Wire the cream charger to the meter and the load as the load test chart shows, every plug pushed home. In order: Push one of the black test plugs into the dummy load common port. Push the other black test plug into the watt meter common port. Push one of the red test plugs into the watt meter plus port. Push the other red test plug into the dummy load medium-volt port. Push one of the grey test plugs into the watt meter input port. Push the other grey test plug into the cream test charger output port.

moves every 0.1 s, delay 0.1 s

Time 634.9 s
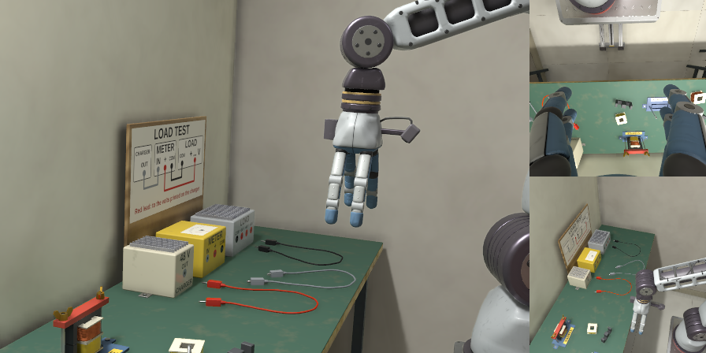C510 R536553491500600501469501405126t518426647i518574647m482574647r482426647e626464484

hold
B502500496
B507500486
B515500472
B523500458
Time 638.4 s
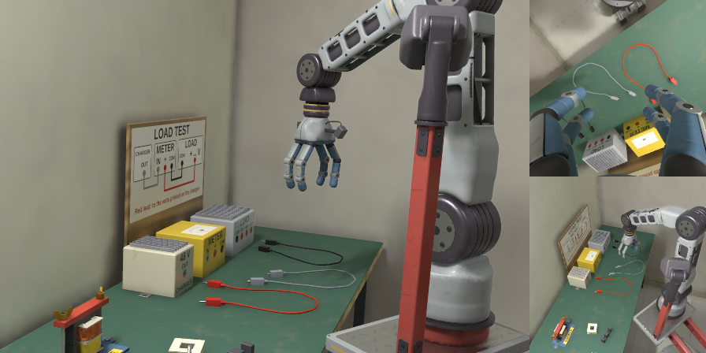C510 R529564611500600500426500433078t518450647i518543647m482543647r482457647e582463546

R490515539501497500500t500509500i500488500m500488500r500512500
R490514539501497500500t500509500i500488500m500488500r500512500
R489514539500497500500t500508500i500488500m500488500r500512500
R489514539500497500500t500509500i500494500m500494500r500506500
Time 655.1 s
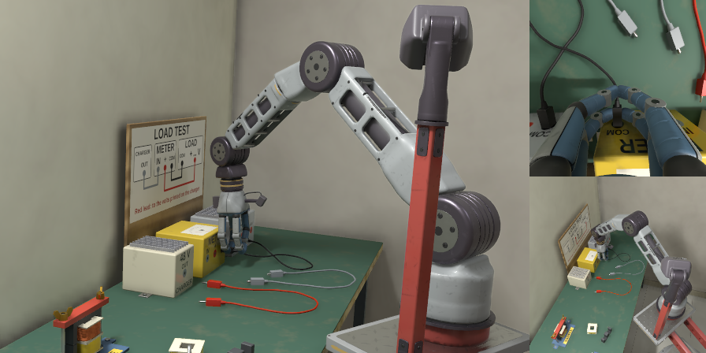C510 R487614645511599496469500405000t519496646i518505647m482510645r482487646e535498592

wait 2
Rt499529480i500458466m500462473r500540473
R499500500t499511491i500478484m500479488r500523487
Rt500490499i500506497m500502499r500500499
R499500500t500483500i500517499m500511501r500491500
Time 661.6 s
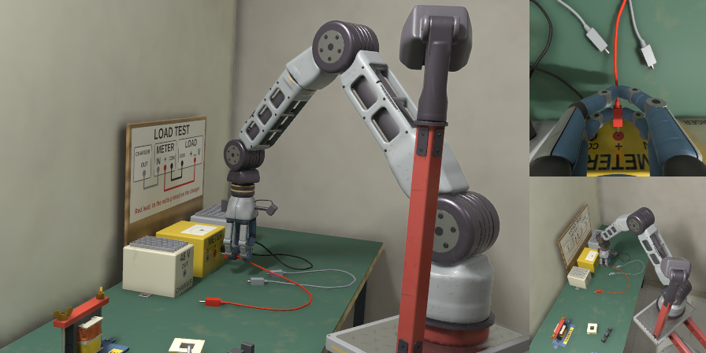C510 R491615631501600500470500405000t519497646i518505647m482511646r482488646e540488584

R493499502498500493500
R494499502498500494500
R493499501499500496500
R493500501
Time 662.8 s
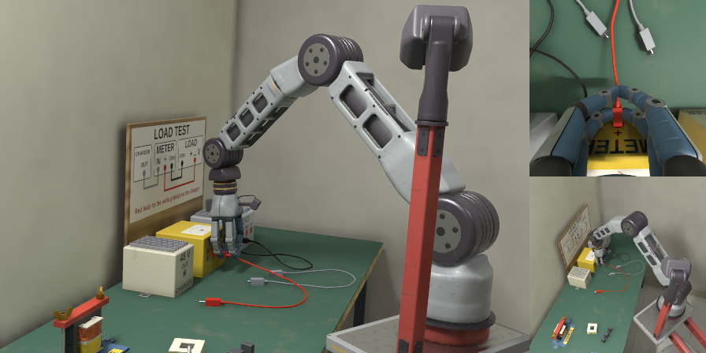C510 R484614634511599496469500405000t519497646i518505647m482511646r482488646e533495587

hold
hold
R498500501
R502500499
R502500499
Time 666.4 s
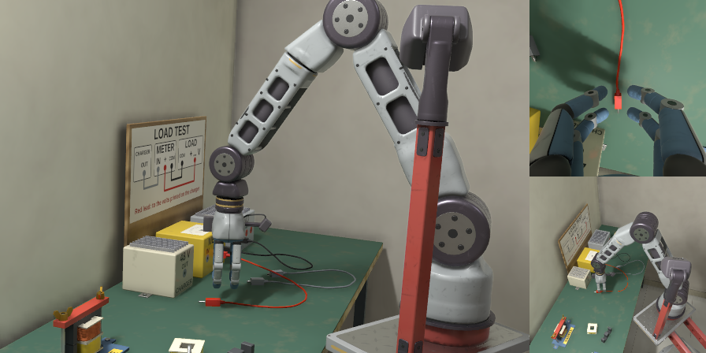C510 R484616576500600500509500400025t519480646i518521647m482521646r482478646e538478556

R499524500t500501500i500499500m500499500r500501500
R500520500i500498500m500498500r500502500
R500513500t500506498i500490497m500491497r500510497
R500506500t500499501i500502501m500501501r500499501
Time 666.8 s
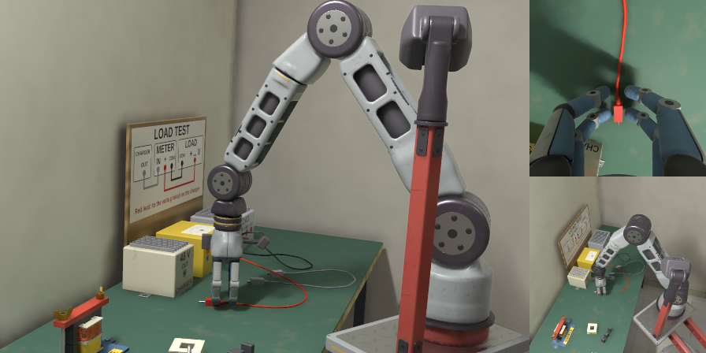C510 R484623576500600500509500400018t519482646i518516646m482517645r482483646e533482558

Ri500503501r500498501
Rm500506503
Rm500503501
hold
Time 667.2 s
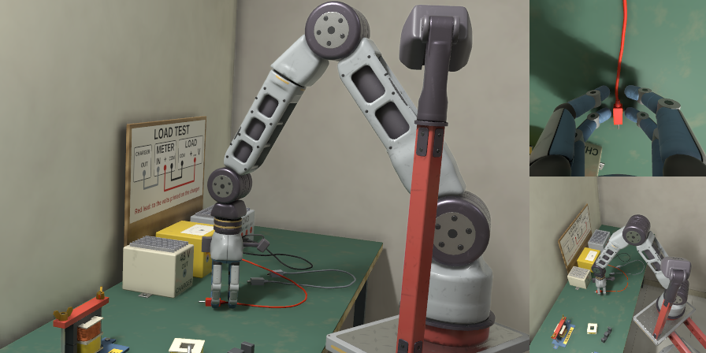C510 R484624576499600500509500400021t519481647i518519647m482519647r482481646e533482558

R501500500t500504500i500496500m500496500r500503500
Rt500505500i500495500m500495500r500505500
R501500500t500505500m500495500
Rt500505500i500495500m500494500r500505500
Rt500505500i500495500m500495500r500505500
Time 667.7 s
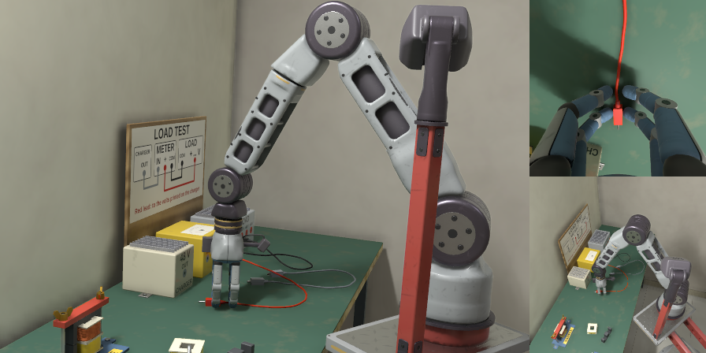C510 R484624576499600500509500400011t519487647i518514647m482514647r482485647e533482558

Rt500505500i500495500m500494500r500505500
Rt500505500i500495500m500500499r500499500
Rt500505500i500495500m500500499r500499499
Rt500506500i500495500
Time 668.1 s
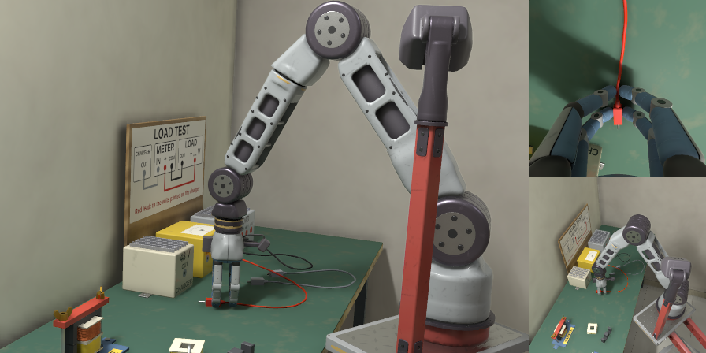C510 R484624576499600500509500400000t519492647i518509647m482514647r482485647e533482558

Rt500506500i500494500
R500497501t500507499i500493499
R501490502t500503499i500492499
R501481505t500516492i500479489m500481492r500518493
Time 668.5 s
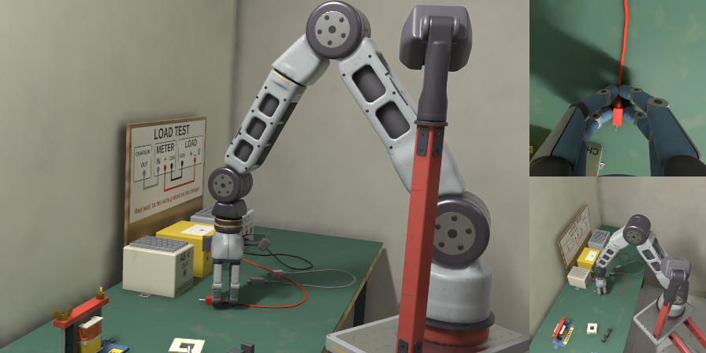C510 R485622577500600500509500400000t519494649i518508649m482514647r482485646e534481558

R502471510500502500500t500528482i500463474m500465479r500535480
R504467522500503500500t500537473i500453459m500455466r500545468
R508469537500505500500i500454461m500456467r500543469
R510478548499505499500t500534475
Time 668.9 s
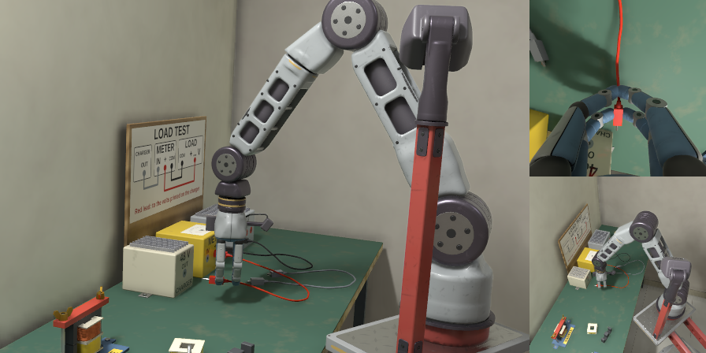C510 R486611585499600500506500400000t519497647i518506647m482511646r482488645e543476558

R512488554499506499500i500455462
R512496557500505499500
R513499558501505500500
R512500558501506500500
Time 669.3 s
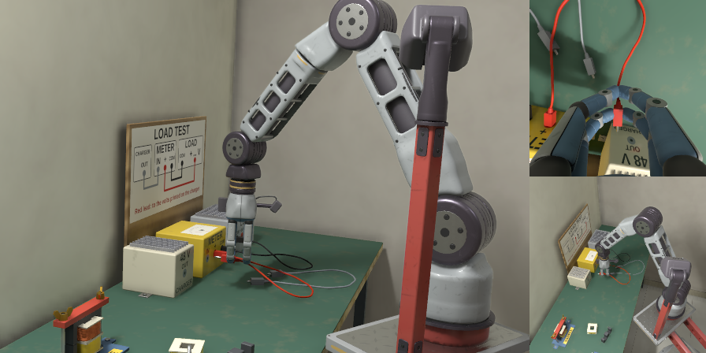C510 R492607607500600499498499400000t519497647i518506647m482511646r482488645e546478568

R513500557501506500500
R512500557500506499500
R512500557500505499500
R512501558500505499500
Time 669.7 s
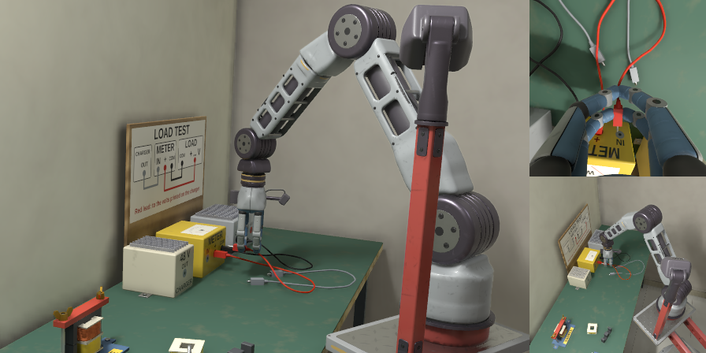C510 R498607630501600499490499401000t519497647i518506647m482511646r482488645e547482580

R513500557501506500500
R513500557501506500500
R512500557501506500500
R512501558501505500500
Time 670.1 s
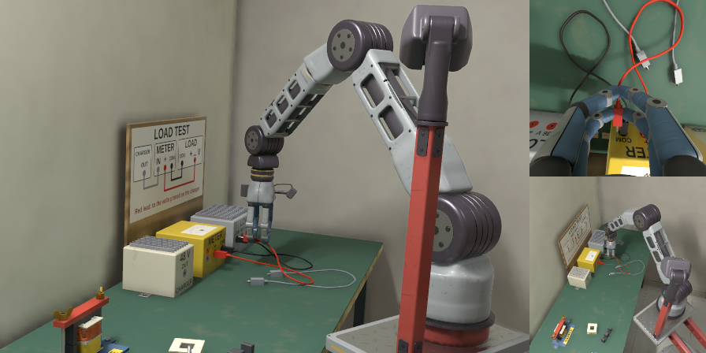C510 R503607652501600499482499402000t519497647i518506647m482511646r482488645e549489592

R512500558501505500500
R512501557500506500500
R511503557500506499500
R508508552500505499500
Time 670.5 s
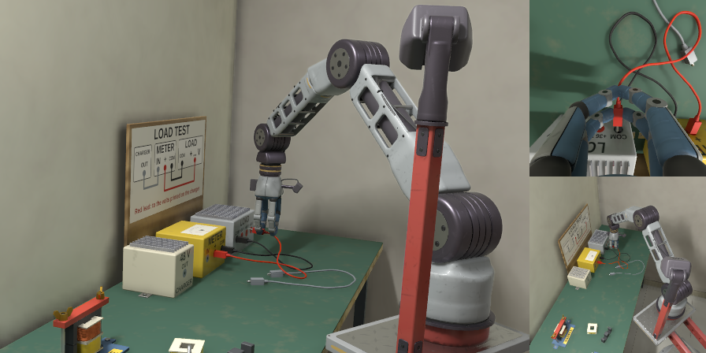C510 R509608675501600499474499403000t519497647i518506647m482511646r482488645e550499605

R503513543501504500500
R498516528501503500500
R496516515501502500500
R495512506
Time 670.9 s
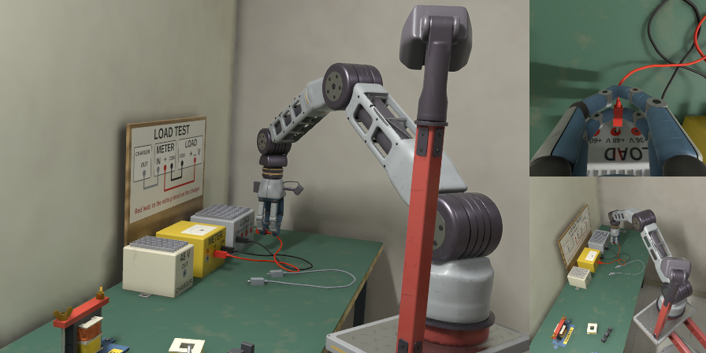C510 R509613688502600499470500405000t519497647i518506647m482511646r482488645e549510614

hold
hold
hold
R500500500
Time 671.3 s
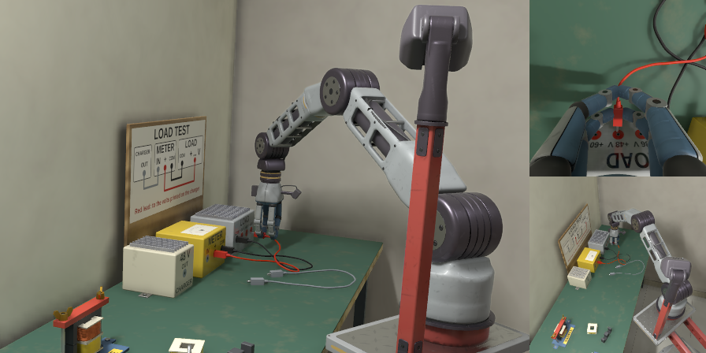C510 R509615689502600499470500405000t519497647i518506647m482511646r482488645e548511614

hold
R498500501499499498500
R496500501499497496500
R494500502499496494500
R495499502499496494500
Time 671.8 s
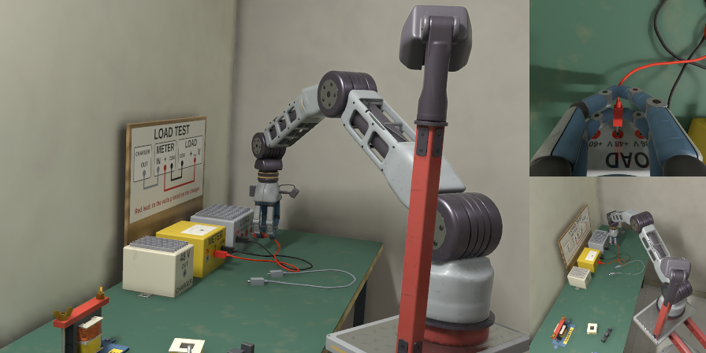C510 R508615689506600498473500404000t519497647i518506647m482511646r482488645e546514615

R494501502
R493500502
R491500502
R490500503
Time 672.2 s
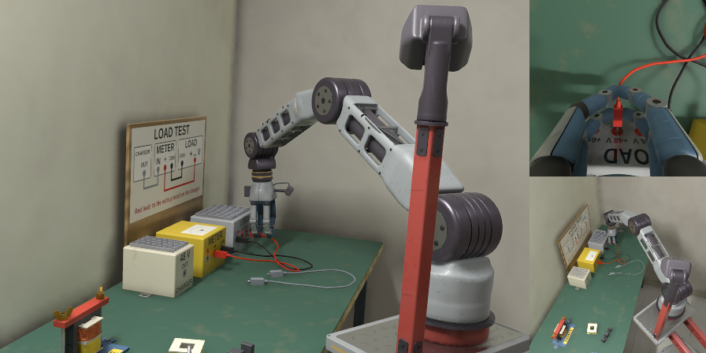C510 R505615690509600498475500403000t519497647i518506647m482511646r482488645e544517616

R489500503500499500500
R490501503
R489500503
R491501502
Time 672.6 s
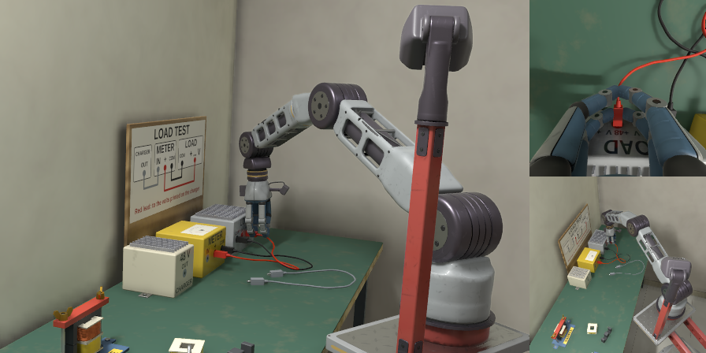C510 R503614691510599497475500403000t519497647i518506647m482512646r482489645e542520617

R491501502m500456468
hold
hold
R497501500
R502501499
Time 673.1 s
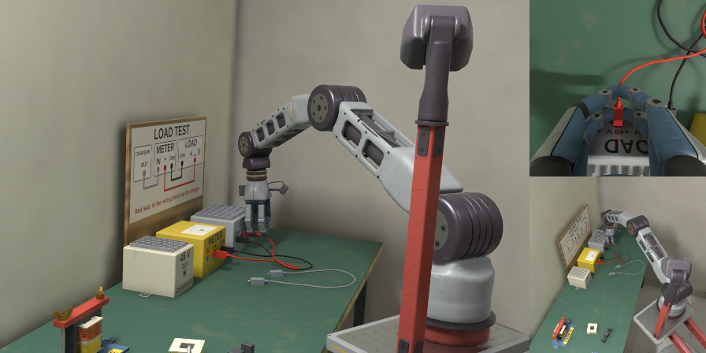C510 R502614691510599497475500403000t519497647i518506647m482512646r482489645e542520617

R502501499
hold
hold
Rt499532477i500455463m500457469r500541471
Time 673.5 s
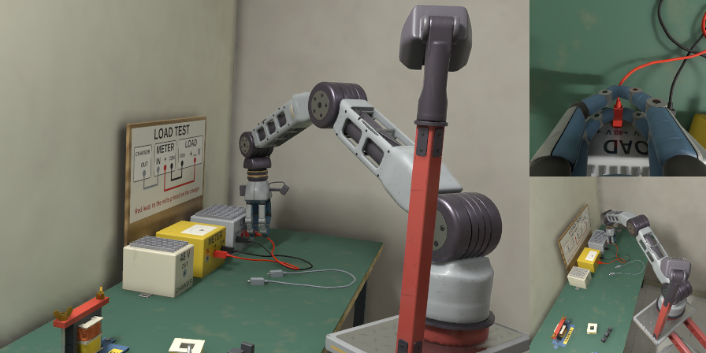C510 R503614691509600498475500403000t519497647i518506647m482511646r482488645e542519616

R498501499t499522484i500466475m500467479r500532480
Rt500500496i500493493m500490495r500510495
Rt500483500i500514499m500508501r500492501
R499500500t500482501i500518500m500511501r500490501
R500497500i500516502m500512501r500489502
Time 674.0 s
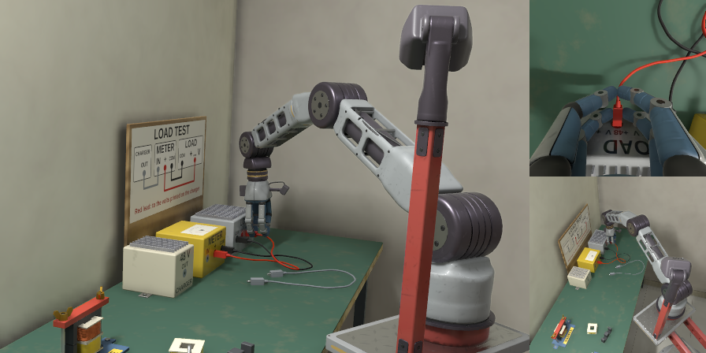C510 R502614691509600498475500403013t518485646i518513646m482516646r482483646e542519616

R502491499m500508500r500493501
R504486496m500502500r500498500
R507484486500497501500
R511484475500494501500
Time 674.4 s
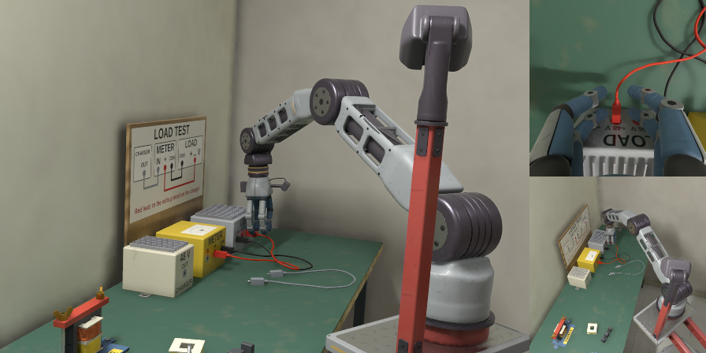C510 R504610689509600498477500403028t518478647i518522647m482523647r482477647e544514614

R514487462500490502500
R515493454499487502500
R516496449499486502500
R516499449500485502500
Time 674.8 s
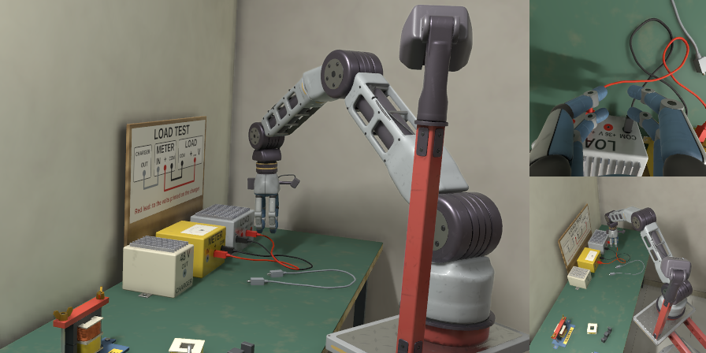C510 R509607672506600499493499400028t518478647i518522647m482522647r482478646e549497603

R516500449500485502500
R516501449499485502500
R515502449499485502500
R515504451500485502500
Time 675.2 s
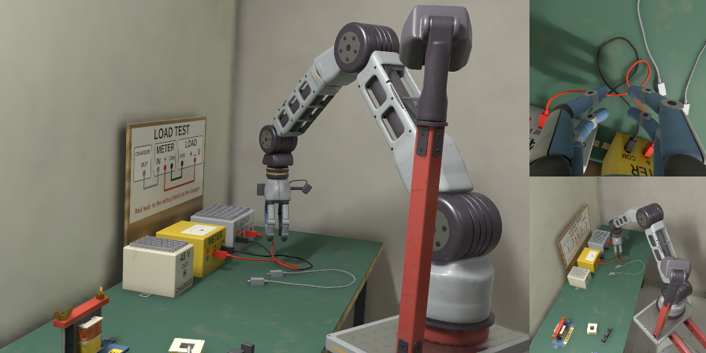C510 R515607651503600500514500401028t518478647i518522647m482522647r482478646e554485590

R514507456500486502500
R512510463499487502500
R508511474499490502500
R506510483499493501500
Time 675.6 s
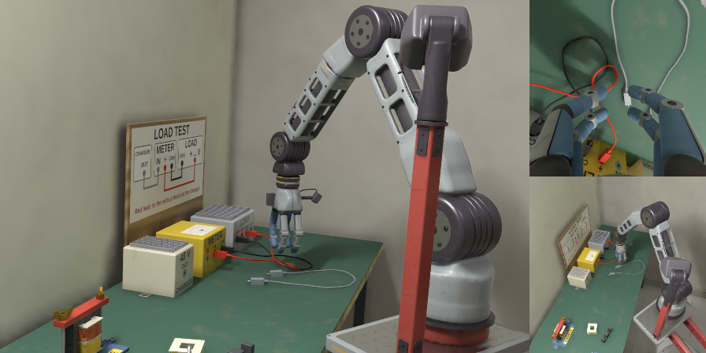C510 R519610636500600500531500405028t518478647i518522647m482522647r482478646e557479583

R503507492500496501500
R501503497
hold
hold
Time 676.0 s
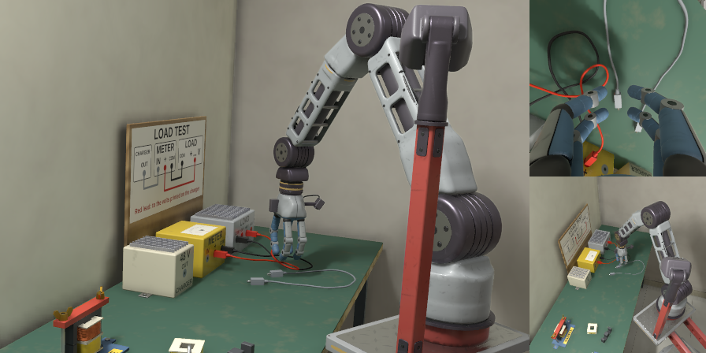C510 R519612633499600500535501406028t518478647i518522647m482522647r482478646e557479582

R500510500499498500500t500503500i500497500m500497500r500503500
R500519501499497500500t500504499i500494499m500495499r500505499
R500526501500496499500t500512496i500484495m500484495r500515495
R500524501t500501500i500499500m500499500r500501500
R499520500
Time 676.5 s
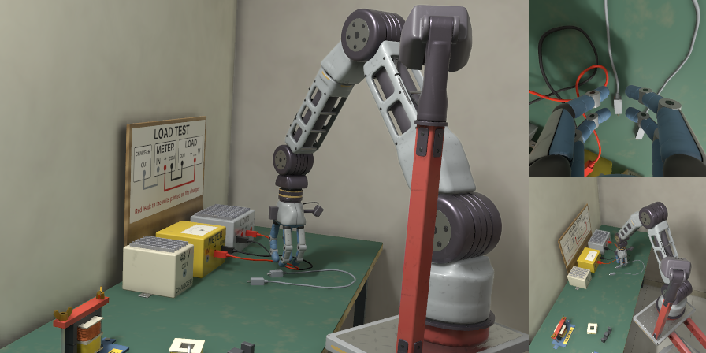C510 R519619634500600500539500408012t518485645i518513645m482514644r482486644e553483587

R500513500r500494503
R500506500
hold
hold
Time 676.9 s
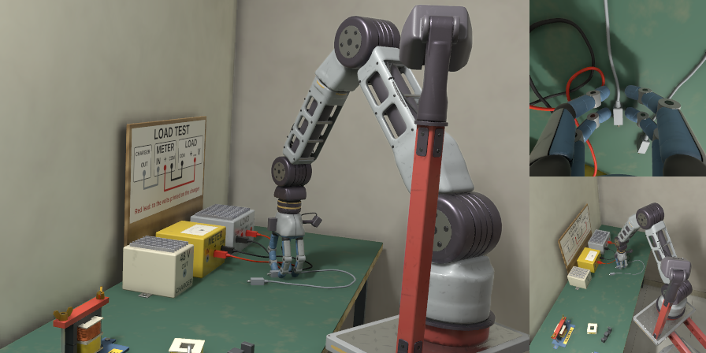C510 R519624634500600500539500408021t518482646i518519647m482519646r482481647e552485589

R500501499t500501500i500498500m500499500r500502500
R499501499t500504500i500495500m500495500r500505500
Rr500505500
Rt500505500i500495500r500505500
Rt500504500i500495500m500495500r500505500
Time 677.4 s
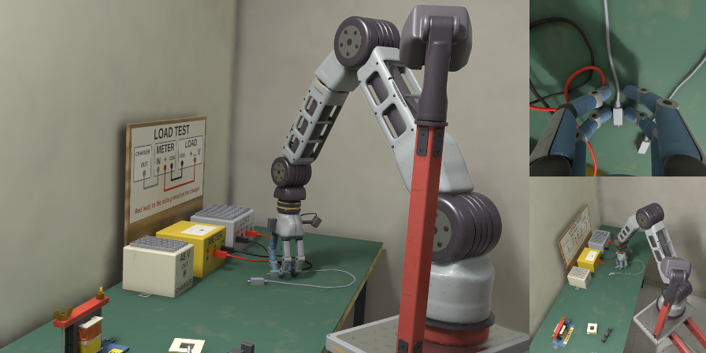C510 R519624633500600500539500408013t518485646i518515647m482515646r482485647e552485589

Rt500504500i500495500m500495500r500505500
Rt500504500i500495500m500501500r500501500
Rt500504500i500495500m500501499
Rt500504500i500495500
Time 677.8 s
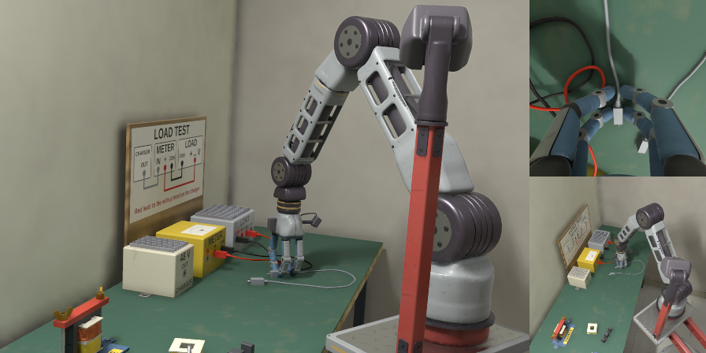C510 R519624633500600500539500408003t518490646i518510647m482514647r482486647e552485589

R500500500t500504500i500494500
R499496500t500505500i500494499
R498490500t500506499i500493499
R496482498500503500500t500507499
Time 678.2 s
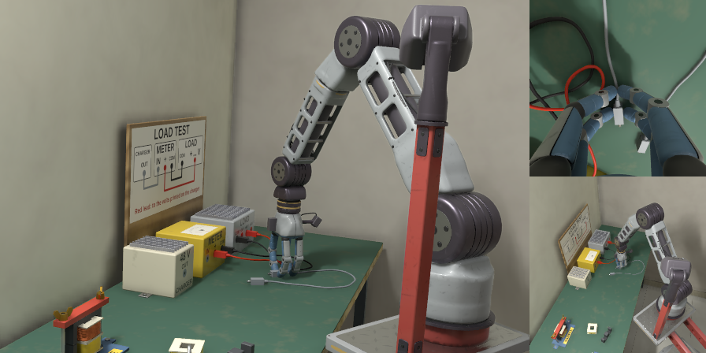C510 R519623633500600500539500408000t518492648i518507648m482515646r482486647e552484588

R493475497500507500500t500508497i500488495m500493498r500510497
R486471493500513500500t500521489i500470482m500474488r500528486
R479471490500517500500t500532478i500456465m500459474r500542471
R472477486499519500500t500534475i500453460m500456469r500545466
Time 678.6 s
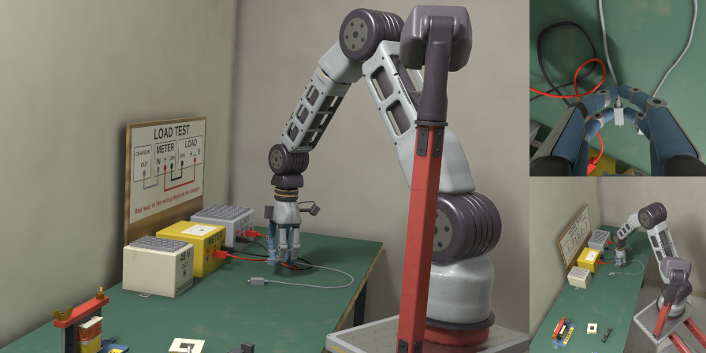C510 R515613632500600500527500404000t518495647i518506648m482514646r482489646e554480581

R467484484499519500500r500544467
R464492482500519499500t500531477
R463498482500519499500
R462504483500520500500
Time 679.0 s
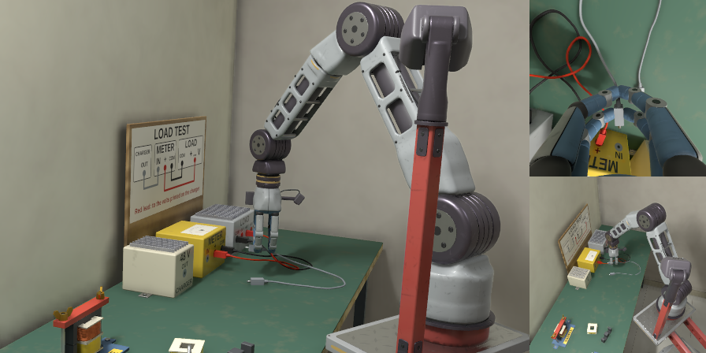C510 R502607626501600500501500400000t518497646i518505647m482513646r482490646e548480577

R464508485499519500500
R470512489499517500500
R477515494500514500500
R485514497500509500500
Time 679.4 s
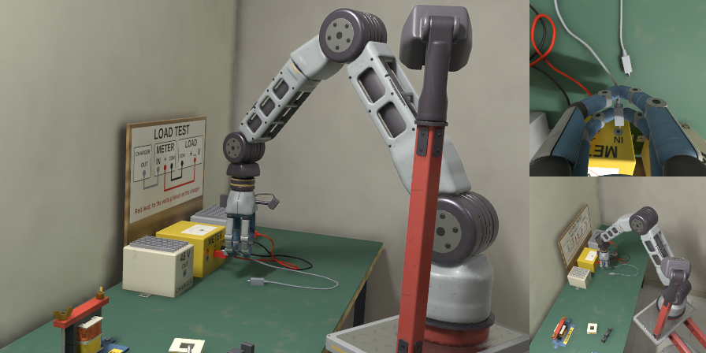C510 R488611621502600499476500403000t518497646i518505647m482513646r482490646e540485577

R491511500500505500500
R496506501
R499502500
hold
